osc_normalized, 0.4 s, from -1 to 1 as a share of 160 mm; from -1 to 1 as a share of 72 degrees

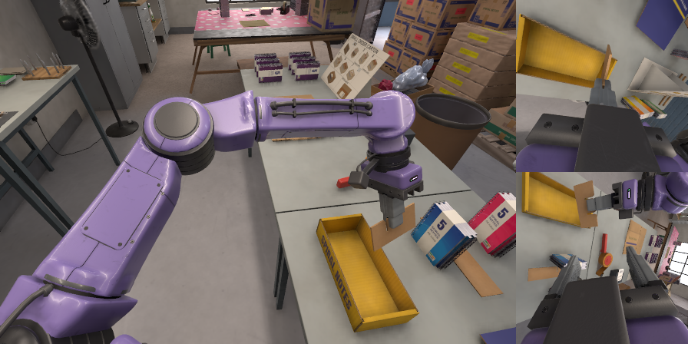R 519 -221 380, 30 64 -70, 30 64 71, 78. L 511 -78 235, -19 -39 -90, -58 -69 42, 2. Base. Head 26 43. Camera 125 37 636, 66 32 -68, 44 -90 0

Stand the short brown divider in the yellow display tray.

[-0.036, -0.491, 0.254, 0.000, 0.000, 0.000, -0.67, -0.014, 0.058, -0.441, 0.213, -0.138, -0.168, 0.94, 0.000, 0.000, 0.000, 0.000, 0.000]
